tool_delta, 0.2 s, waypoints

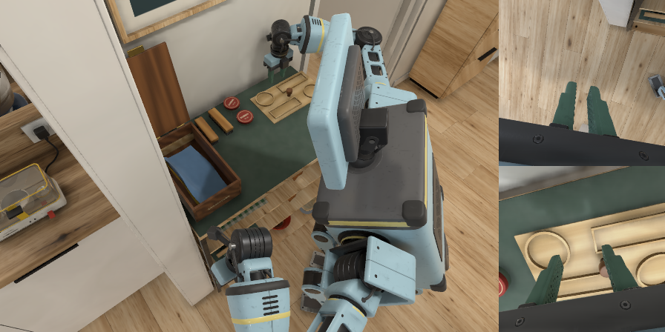R 113 991 1053, -1 100 0, 80 1 60, 50. L -61 878 214, -31 94 -10, 76 32 56, 16. Base. Camera 1918, 0 85 53, 100 0 0

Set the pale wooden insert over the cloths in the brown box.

R484509496 L500500500 B500500500
